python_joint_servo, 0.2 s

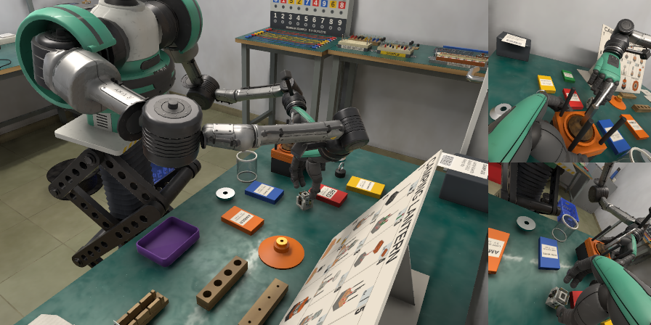R joints 83 22 -83 61 114 -89 -99, 514 -62 52, 1 0 -100, -69 72 0, 37, tips 15 21 124, 24 73 125, 7 73 125, -10 40 65, -21 39 59. L joints 7 26 -3 110 80 -66 11, 446 103 60, -23 -82 -53, -96 28 0, 71, tips 16 -5 125, 23 -90 126, 6 -90 125, -10 -43 56, -22 -42 51. Torso joints 236. Base. Camera 615 -797 561, -28 81 -52, 95 32 -1
right.servo_j([1.451, 0.392, -1.456, 1.059, 1.998, -1.545, -1.719])
right.gripper.move(0.037)
right.move_thumb(0.015, 0.021, 0.124)
right.move_index(0.024, 0.073, 0.125)
right.move_middle(0.007, 0.073, 0.125)
right.move_ring(-0.010, 0.040, 0.065)
right.move_little(-0.021, 0.039, 0.059)
left.servo_j([0.116, 0.455, -0.049, 1.911, 1.392, -1.145, 0.199])
left.gripper.move(0.071)
left.move_thumb(0.016, -0.005, 0.125)
left.move_index(0.023, -0.090, 0.126)
left.move_middle(0.006, -0.090, 0.125)
left.move_ring(-0.010, -0.043, 0.056)
left.move_little(-0.022, -0.042, 0.051)
torso.move(0.236)
base.move(0.000, 0.000, 0.000)

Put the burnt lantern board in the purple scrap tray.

right.servo_j([1.499, 0.410, -1.476, 1.092, 2.039, -1.555, -1.692])
right.gripper.move(0.038)
right.move_thumb(0.015, 0.020, 0.124)
right.move_ring(-0.010, 0.040, 0.066)
right.move_little(-0.021, 0.039, 0.060)
left.servo_j([0.118, 0.456, -0.048, 1.915, 1.392, -1.146, 0.203])
left.gripper.move(0.056)
left.move_thumb(0.018, -0.030, 0.123)
left.move_index(0.022, -0.078, 0.127)
left.move_middle(0.006, -0.078, 0.123)
left.move_little(-0.021, -0.041, 0.052)
torso.move(0.235)
